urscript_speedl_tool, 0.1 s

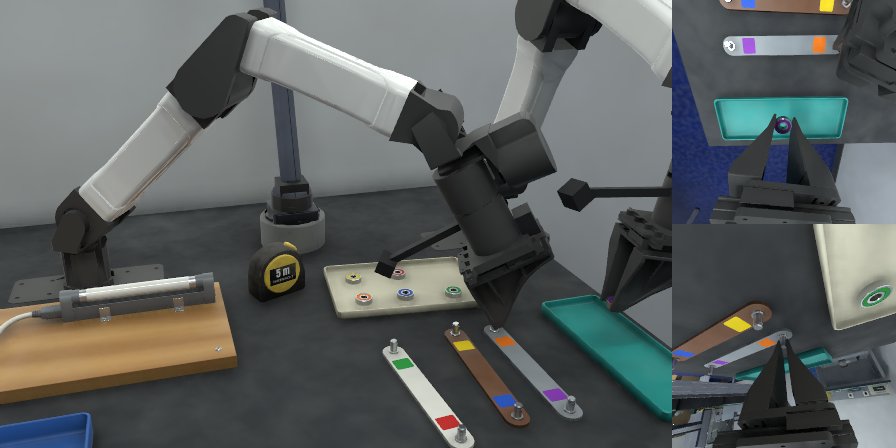R 188 412 692, 50 86 -5, 11 -1 99, 7. L 300 356 639, -16 99 -2, -6 1 100, 21. Camera 434, 0 39 92, 100 0 0

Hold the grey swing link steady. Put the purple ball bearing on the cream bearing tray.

speedl(in_tool([0.000, 0.000, 0.000, 0.00, 0.00, 0.00]), a=5) # right
rq_move(255) # right
speedl(in_tool([-0.130, 0.203, -0.036, 0.00, 0.00, 0.00]), a=5) # left
rq_move(218) # left
